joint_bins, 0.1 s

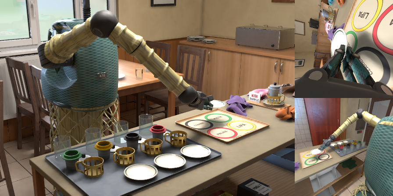R joints 115 -5 42 90 48 -36 -37, 646 359 108, -28 83 -47, 15 -45 -88, 6. Torso joints 620. Base. Camera 1912 -858 669, -79 54 -29, 56 83 -1

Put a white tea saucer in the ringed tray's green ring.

124 121 130 122 127 129 130 0 128 128 128 128
